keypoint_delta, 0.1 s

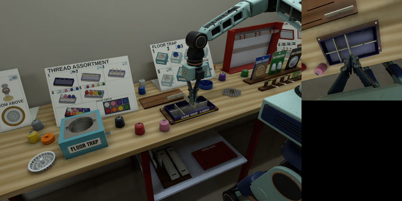R 168 453 718, 0 100 -1, 93 1 36, 1. Base. Camera 1339, -4 52 85, 100 8 0

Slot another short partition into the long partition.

R500503500504499502495499499 B500500500
